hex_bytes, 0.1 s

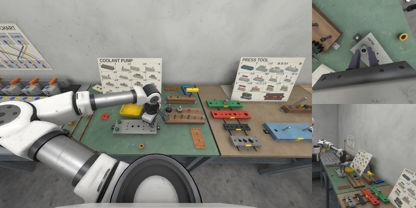R -20 513 308, 0 100 0, -47 1 -88, 23. Base. Head 0 49. Camera 575, 0 75 66, 100 0 0

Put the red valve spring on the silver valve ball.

8008007DA800800800CA2800800800800800
